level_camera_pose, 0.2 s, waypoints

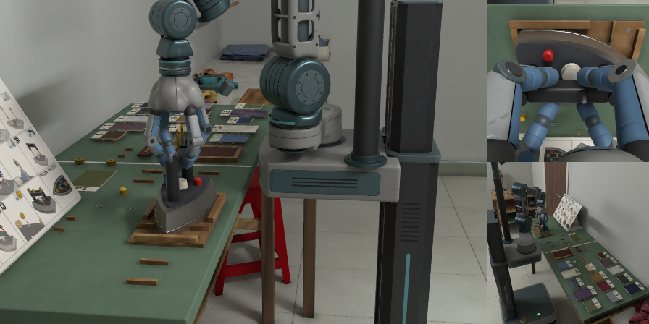R -131 363 1180, -1 100 0, -80 0 -60, 38, tips 0 -28 157, 28 0 157, 0 29 157, -29 0 157. Base. Camera 493, -1 31 95, 100 2 0
R467591545499600500420500440038t500500500i500500500m500500500r500500500 B500500500

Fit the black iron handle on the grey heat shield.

R467591545499600500420500440053t500491500i510500500m500508500r492500500
